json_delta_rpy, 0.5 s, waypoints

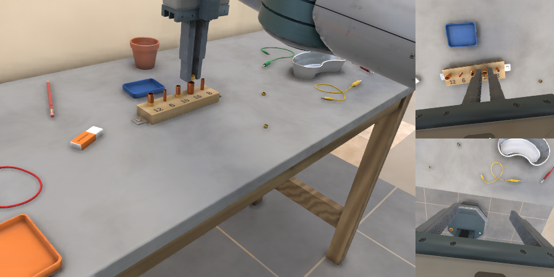R 567 -171 1070, 0 0 -100, 0 -100 0, 128. L 825 131 916, 5 0 -100, 0 -100 0, 16. Camera 303 601 1194, 59 -61 -52, -68 -73 8

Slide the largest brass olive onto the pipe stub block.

{"right": {"position": {"x": -0.1, "y": -0.4, "z": 0.0}, "rotation": {"roll": -0.1, "pitch": 0.0, "yaw": 0.0}}, "left": {"position": {"x": -1.2, "y": 0.0, "z": -7.2}, "rotation": {"roll": -0.2, "pitch": 0.2, "yaw": -0.2}, "grip": 0.00}}
